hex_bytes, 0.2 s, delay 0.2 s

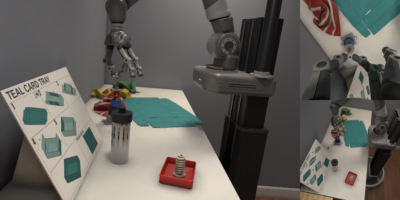R -133 170 1171, 4 100 -1, 88 -4 -48, 11, tips 0 -19 176, 30 102 173, 0 16 178, -30 101 173. Camera 405, 2 24 97, 100 -8 0

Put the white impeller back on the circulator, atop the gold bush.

7FF7F6839800800800FFF8008008008008197EF800800800800800800
